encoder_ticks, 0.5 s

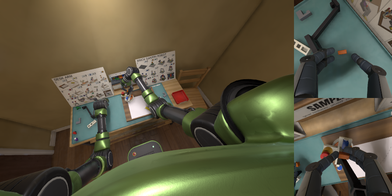R joints -12 31 68 37 -82 115, 647 -26 127, -2 1 -100, -21 -98 -1, 17, tips 0 -18 145, 12 11 145, -12 21 147. L joints -4 4 91 0 -53 134, 589 249 56, 21 45 -87, 78 -61 -14, 41, tips 0 30 145, 12 -28 147, -12 -28 147. Torso joints 761. Base. Camera 97 -21 890, 47 -16 -87, -33 -94 0
1906,2396,2816,2472,1118,3356,17,0,-18,145,12,11,145,-12,21,147,1999,2091,3080,2045,1445,3568,41,0,30,145,12,-28,147,-12,-28,147,761,0,0,2048

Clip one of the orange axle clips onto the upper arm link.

1906,2396,2807,2472,1125,3351,3,0,-13,144,12,11,145,-12,12,144,1999,2092,3078,2045,1445,3568,41,0,30,145,12,-29,147,-12,-28,146,761,0,0,2048
